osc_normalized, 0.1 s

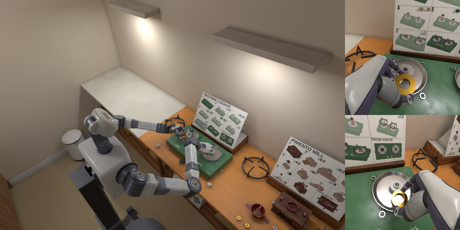R 671 -103 999, 22 25 -94, 75 -66 0, 23, tips 15 20 124, 15 70 125, 6 45 63, -11 43 56, -22 42 51. L 661 125 994, 27 -53 -81, -88 -47 1, 34, tips 15 -12 124, 16 -77 125, 6 -45 62, -11 -43 56, -22 -42 51. Base. Camera -112 -878 2323, 43 62 -66, 76 -64 -11

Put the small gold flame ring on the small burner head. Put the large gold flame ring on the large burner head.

[0.087, -0.036, -0.013, -0.001, -0.012, 0.016, 0.84, 0.000, 0.000, 0.000, 0.000, 0.000, 0.000, 0.000, 0.000, 0.000, 0.000, 0.000, 0.000, 0.000, 0.000, 0.000, 0.095, 0.013, -0.011, -0.003, 0.000, 0.009, 0.62, 0.000, 0.000, 0.000, 0.000, 0.000, 0.000, 0.000, 0.000, 0.000, 0.000, 0.000, 0.000, 0.000, 0.000, 0.000, 0.000, 0.000, 0.000]
